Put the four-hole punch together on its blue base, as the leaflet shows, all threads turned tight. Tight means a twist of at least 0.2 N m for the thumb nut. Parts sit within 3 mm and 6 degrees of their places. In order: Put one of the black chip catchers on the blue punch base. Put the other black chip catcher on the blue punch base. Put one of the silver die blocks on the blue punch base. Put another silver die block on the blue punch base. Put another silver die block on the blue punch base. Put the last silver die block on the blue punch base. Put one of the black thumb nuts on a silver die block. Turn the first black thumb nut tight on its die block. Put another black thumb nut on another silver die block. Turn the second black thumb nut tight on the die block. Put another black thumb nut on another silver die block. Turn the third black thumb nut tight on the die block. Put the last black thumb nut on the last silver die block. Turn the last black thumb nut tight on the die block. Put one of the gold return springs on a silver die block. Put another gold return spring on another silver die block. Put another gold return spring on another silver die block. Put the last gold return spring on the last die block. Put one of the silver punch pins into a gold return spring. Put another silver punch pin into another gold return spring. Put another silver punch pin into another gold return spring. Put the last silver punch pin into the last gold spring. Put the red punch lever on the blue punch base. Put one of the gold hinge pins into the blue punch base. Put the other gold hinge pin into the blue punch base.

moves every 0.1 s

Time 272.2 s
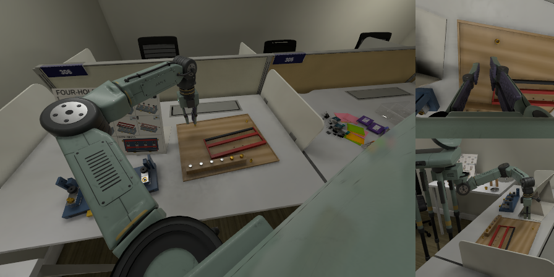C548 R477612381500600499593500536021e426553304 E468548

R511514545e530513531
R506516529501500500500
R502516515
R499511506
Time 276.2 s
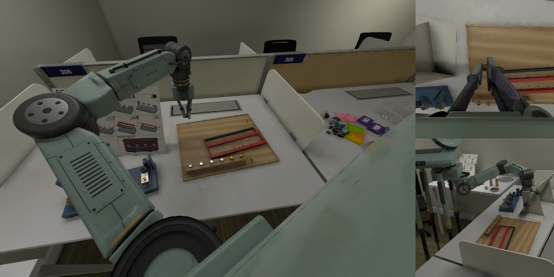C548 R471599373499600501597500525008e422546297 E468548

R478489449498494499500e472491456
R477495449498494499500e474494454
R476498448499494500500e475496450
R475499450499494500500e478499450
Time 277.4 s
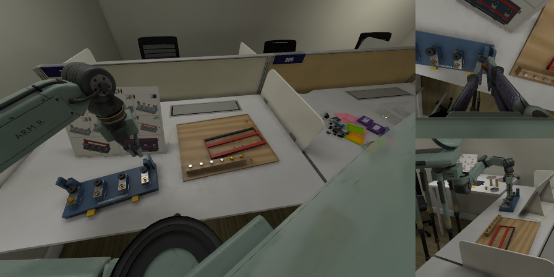C548 R432596317500600501588499547008e401548232 E468548

R455501467499494500500e504511457
R455503467499494500500e506511459
R455506467499493500500e507512462
R457513468500494501500e507517466
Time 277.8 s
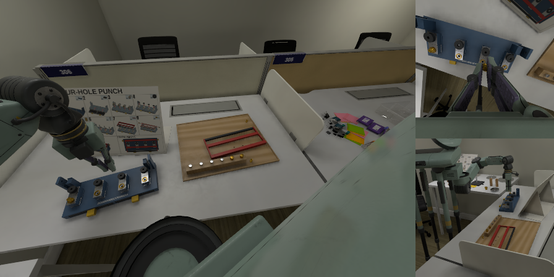C548 R414596303501600500584499555008e403553215 E468548

R458519470500494501500e507518469
R467527476e506517476
R477531484
R488529492
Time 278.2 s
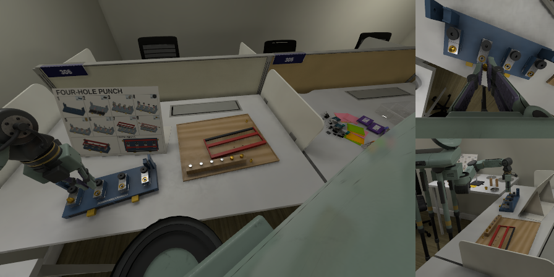C548 R400607293501600500581500559008e405561204 E468548

R495521497
R499511499
R500504500
hold
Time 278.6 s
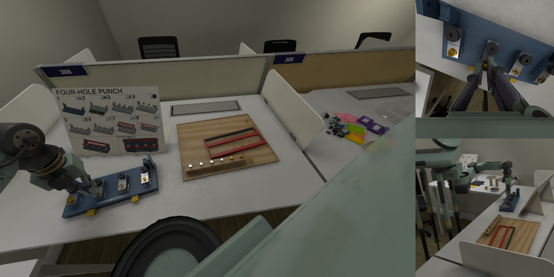C548 R398612292500600500581500559008e405565203 E468548

hold
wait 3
R501505501
R502509501
R502510501
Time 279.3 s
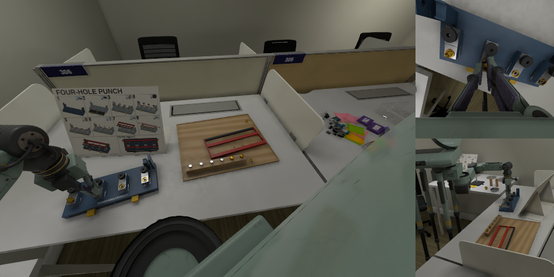C548 R399615293500600500581500559008e405566203 E468548

R501507500
R501505500
R501503500
R499501501e500497501
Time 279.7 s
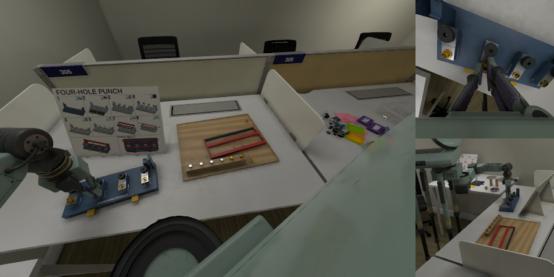C548 R399616293500600500581500559008e405567203 E468548

R498501501
R498501499
R499502498
R500503499
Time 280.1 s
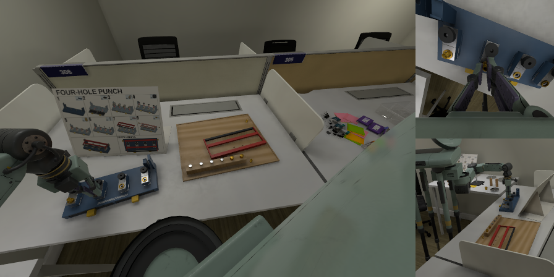C548 R399616293500600500581500559008e405566203 E468548

R501504500
hold
hold
hold
R500500501500500500510
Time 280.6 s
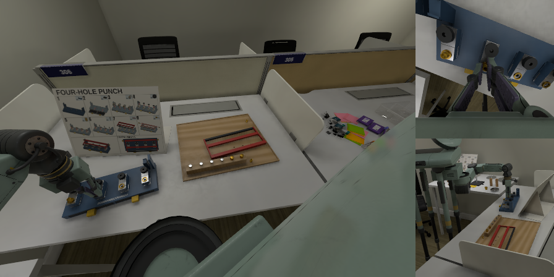C548 R399617293500600500581500559008e405567203 E468548

hold
hold
hold
hold
hold
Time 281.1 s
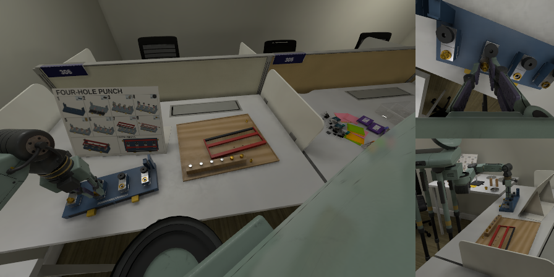C548 R399617293500600500581500559018e405567203 E468548

R502488500
R508476502
R525475507500499500503e499484508
R542484512500498500500e498482512
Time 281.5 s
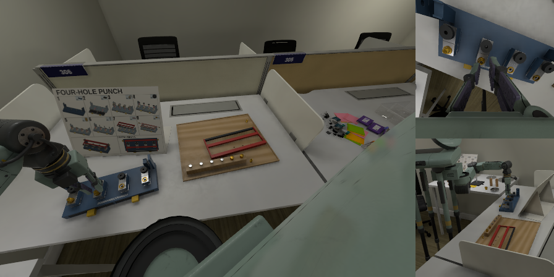C548 R403610294500600500580500559018e405563205 E468548

R552494514500497500500e496486517
R554499514500497499500e495488521
R556502515500497499500e493489526
R555502515500497499500e493488530
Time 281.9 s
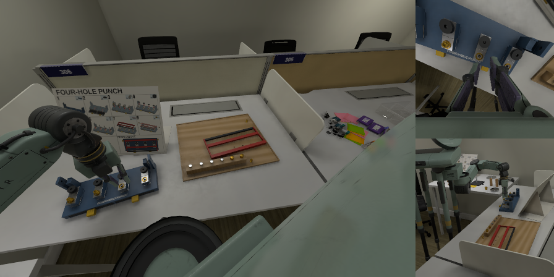C548 R425609300499600500578500563021e403557213 E468548

R555502515500497499500e493487535
R554502515500497499500e495485539
R555502515500497499500e496484544
R555503515500497500500e498483548
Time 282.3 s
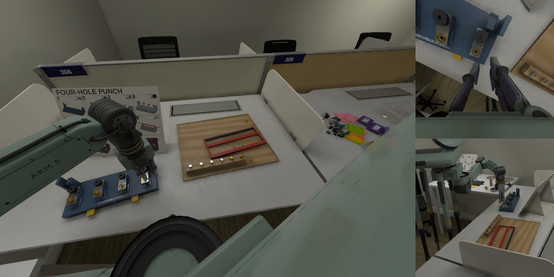C548 R448610305500600499575501566021e401551229 E468548

R556502516501497499500
R556502516501497499500e500499560
R554502515500497499500e504500563
R555503515500498499500e509504568
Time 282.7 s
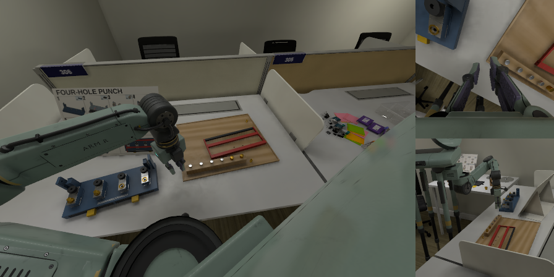C548 R471611311499600500572501569021e402547253 E468548

R555502515500498499500e515504568
R555502515501497499500
R554502516501497499500e527501563
R555502516500497500500e532506565
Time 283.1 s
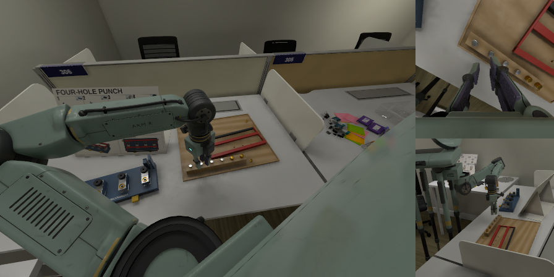C548 R493611317499600500570500572021e411547281 E468548

R554502515500497499500e538502558
R555502515501497499500e541497551
R554501515501497499500e543507549
R555502515500497499500e546512547
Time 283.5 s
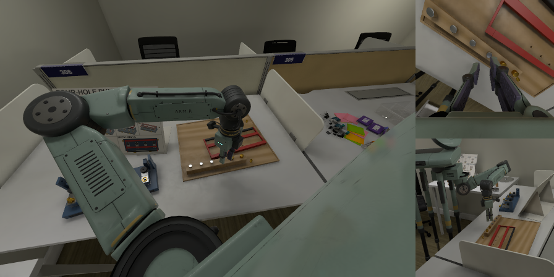C548 R516612323499600500566501575021e428548304 E468548

R554503515500497499500e548506540
R553503515501497500500e549499533
R550505514e547498527
R541509512501498499500
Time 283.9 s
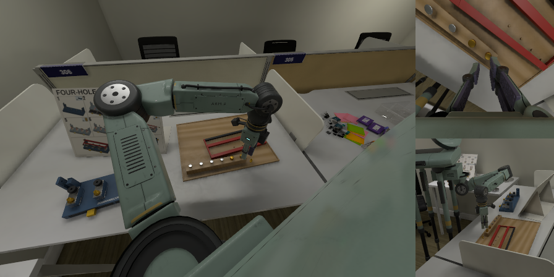C548 R538614329499600499563501577021e449549318 E468548

R527512508
R512514504
R503510501
hold
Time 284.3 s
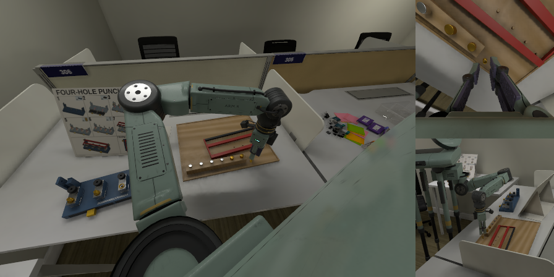C548 R545619331500600500562500578021e456552322 E468548

R500501500500500500500
hold
hold
R499507500
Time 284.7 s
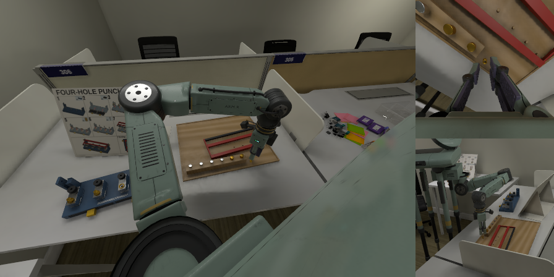C548 R545619331500600500562500578021e456552322 E468548

R499514499
R500519499e500506502
R500519500
R500514500
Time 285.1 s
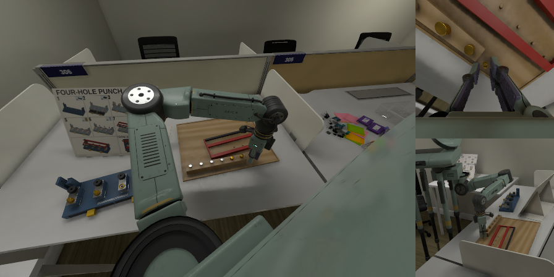C548 R545626330500600500562500578021e456555323 E468548

R500509500
R500504500
hold
hold
R500500500500500500479
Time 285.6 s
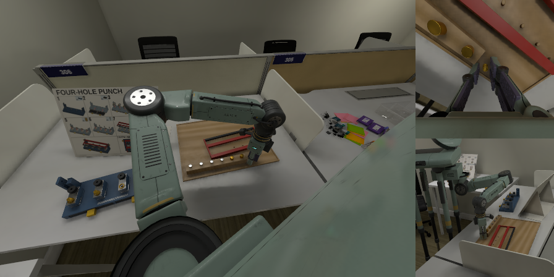C548 R545628330500600500562500578021e456556324 E468548

hold
hold
hold
hold
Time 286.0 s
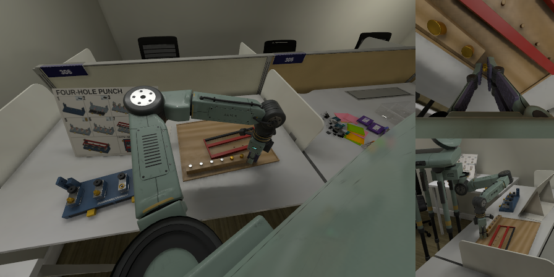C548 R545628330500600500562500578009e456556324 E468548

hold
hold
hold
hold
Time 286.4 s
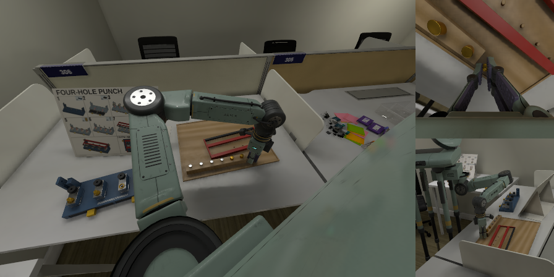C548 R545628330500600500562500578008e456556324 E468548

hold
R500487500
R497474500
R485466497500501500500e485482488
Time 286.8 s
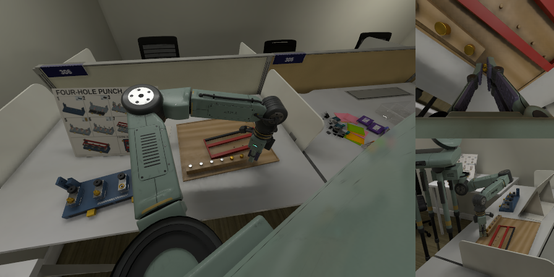C548 R545623330500600500562500578008e455554323 E468548

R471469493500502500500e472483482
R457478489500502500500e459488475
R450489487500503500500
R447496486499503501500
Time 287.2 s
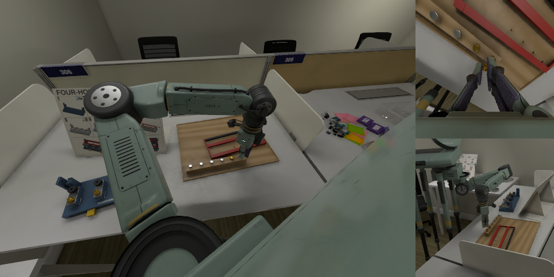C548 R530614327501600501565499576009e440550313 E468548

R446497486499504501500e451506464
R446497485499504501500e452505459
R446497485499503501500e455508456
R445497486499503501500e457510452
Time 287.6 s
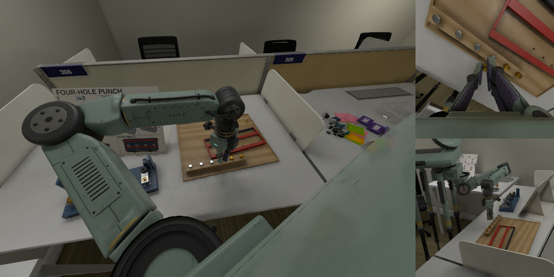C548 R507612321500600500569500573008e420552297 E468548

R447498486499503500500e462512449
R446498486500503500500e464514444
R446497486500503501500e469516444
R445497486500504501500e474516441
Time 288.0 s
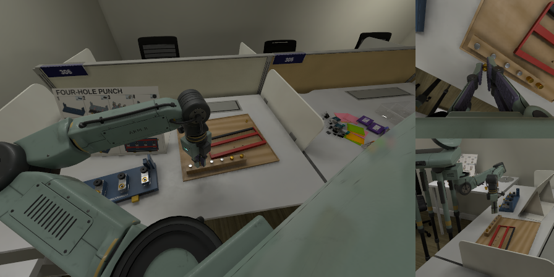C548 R486611316501600501571499570008e405558275 E468548

R445497486499504501500e479516441
R445497486499503501500e483514439
R447497486499503501500e491500439
R446497486500503501500e496498438
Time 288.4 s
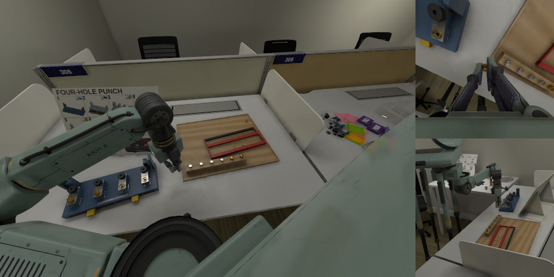C548 R463610310500600500575500566008e398563250 E468548

R445496486500503501500e501495440
R446497486500503500500e505496444
R446497486500504500500e507500451
R446497486500504500500e509497454
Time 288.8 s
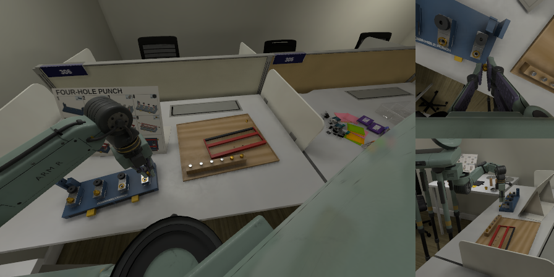C548 R441608305501600500578500563008e398562226 E468548

R447497487500503501500e511491462
R453501488500503501500e509498471
R459505490500503501500e506506479
R474511493
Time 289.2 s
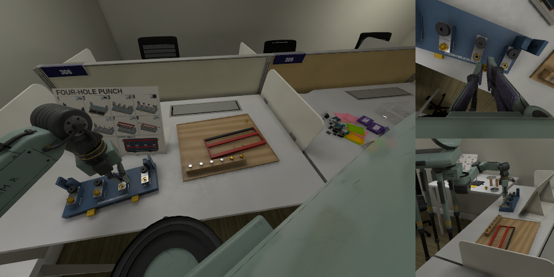C548 R422608300501600500581499559008e402563213 E468548

R487513497
R496510499
hold
hold
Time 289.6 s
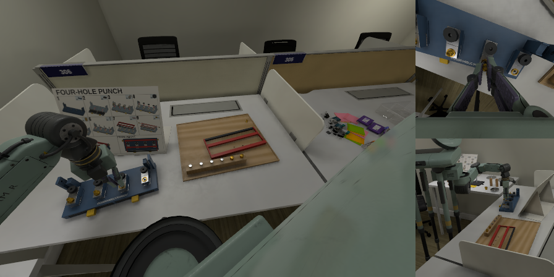C548 R418612299500600500581500558008e402565211 E468548

hold
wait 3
R500505500
R500509500
R500510500
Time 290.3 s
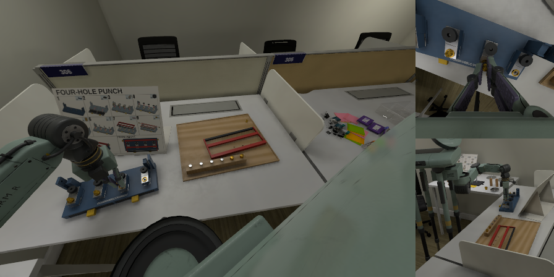C548 R418614299500600500581500559008e402566211 E468548

R500508500
R501505501
hold
R500501501
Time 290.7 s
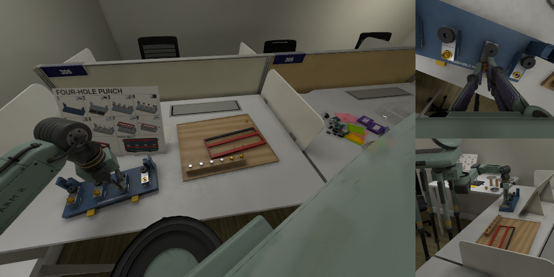C548 R418616299500600500581500559008e402567211 E468548

R498501500
R498502499
R499502498
R500503499
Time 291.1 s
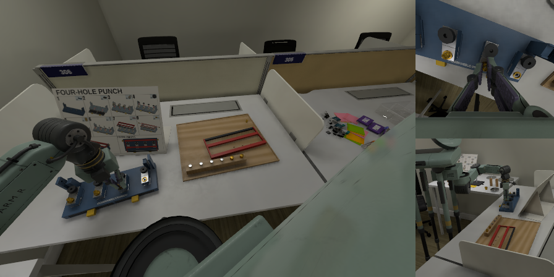C548 R418616299500600500581500558008e402568211 E468548

R501504500499499500500
hold
R500505501499500500500
hold
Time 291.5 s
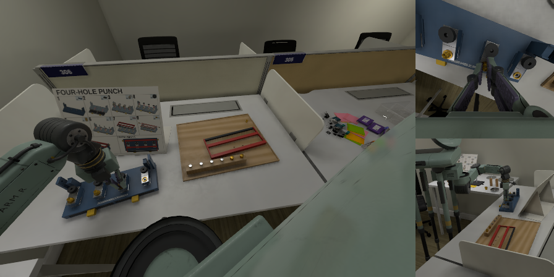C548 R418616299500600500581500559008e401568211 E468548

hold
R500502500
R500500500
R499500500
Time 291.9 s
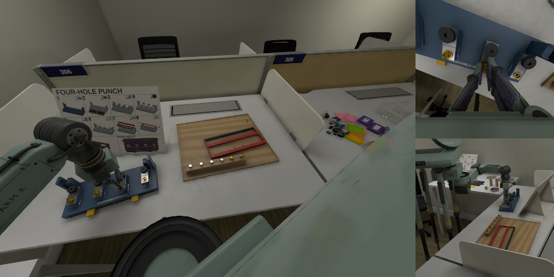C548 R418616299500600499581501559008e402567211 E468548

R498501500
R500501499
R502501499
R502502501e500497501
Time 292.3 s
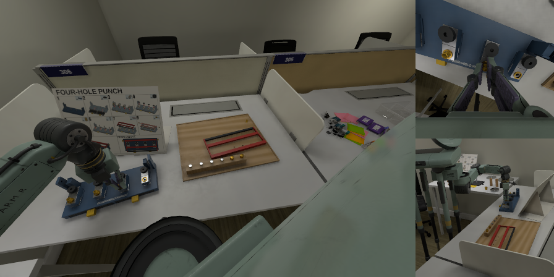C548 R418616299500600499581501559008e402568211 E468548

R500501504
R499501502
R499502500
hold
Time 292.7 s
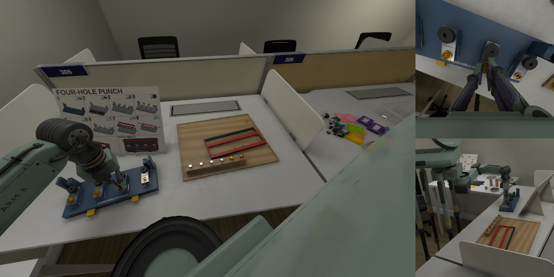C548 R418617299500600499581501559008e401567211 E468548

hold
hold
R500501500500500500510
hold
hold
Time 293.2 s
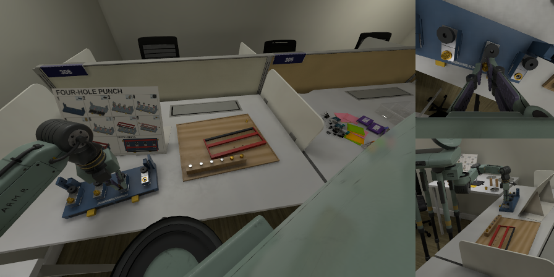C548 R418617299500600499581501559013e402568211 E468548

hold
hold
hold
R501486501
R505472504
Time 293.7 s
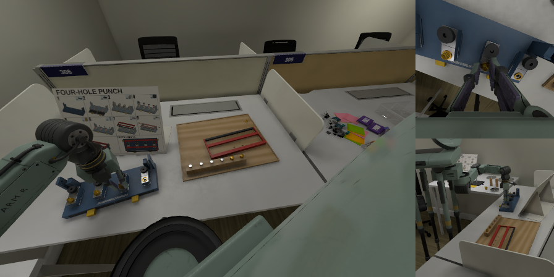C548 R418616299500600499581501559018e402567211 E468548

R517466514500500500503e497477519
R531470524e495473534
R541482531500501500500e494476544
R546493534e494483550
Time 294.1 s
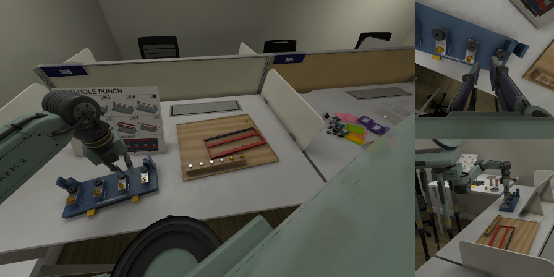C548 R429604307499600499581501559021e400557223 E468548

R548500536e496486554
R547503535500501499500e499488555
R547504535e503489557
R548504536501501500500e507490559
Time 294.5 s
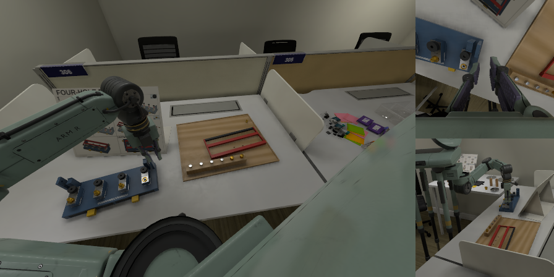C548 R449605322500600499582501557021e400551247 E468548

R547504536e511492558
R548504536501501500500e515492558
R548505536e519494557
R547505535501501499500e523495555
